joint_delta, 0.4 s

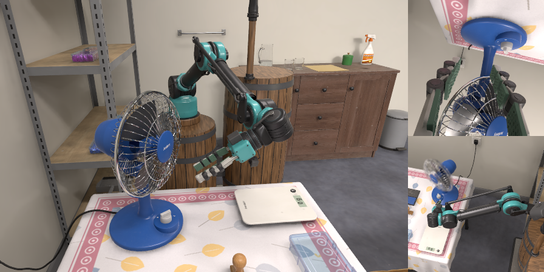R joints -107 61 109 -58 103 98, 171 794 138, 86 3 -52, -3 100 0, 52. Camera 225 1514 564, -8 -91 -40, -100 9 -1

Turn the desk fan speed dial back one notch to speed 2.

R530605474425477469500
